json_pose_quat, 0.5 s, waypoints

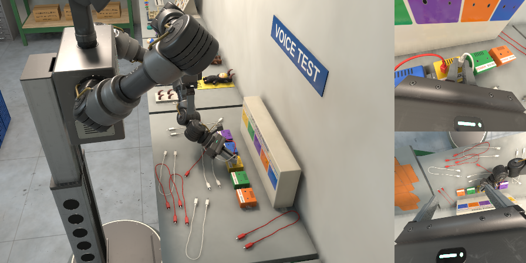R 344 -177 474, 0 0 -100, 0 100 0, 110. L 569 -36 61, 73 -46 -50, -53 -85 0, 12. Base. Camera 180 -1137 1086, 16 78 -60, 98 -20 0
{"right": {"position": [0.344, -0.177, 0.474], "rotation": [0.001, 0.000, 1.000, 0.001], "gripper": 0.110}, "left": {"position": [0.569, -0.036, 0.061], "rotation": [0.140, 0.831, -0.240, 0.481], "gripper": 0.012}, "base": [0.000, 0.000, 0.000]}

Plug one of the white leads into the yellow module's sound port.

{"right": {"position": [0.344, -0.176, 0.473]}, "left": {"position": [0.569, -0.036, 0.039], "rotation": [0.139, 0.832, -0.241, 0.479], "gripper": 0.000}, "base": [0.001, 0.000, 0.000]}
